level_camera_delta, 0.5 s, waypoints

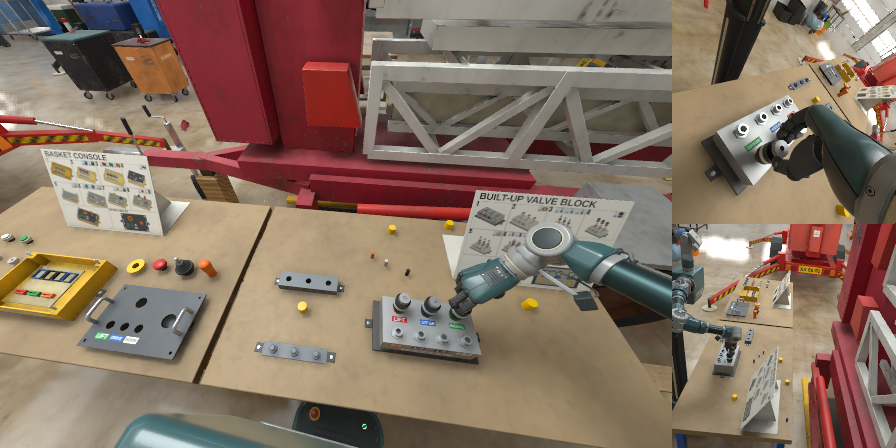R 320 548 211, -1 100 2, -95 -1 -31, 29, tips 14 24 124, 24 68 126, 5 67 125, -9 39 59, -22 39 53. Base. Camera 698, 0 76 66, 100 0 0

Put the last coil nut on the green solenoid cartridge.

R501500502500377498497t502502500i500497500m501499500r499501507l501500506 B500500500
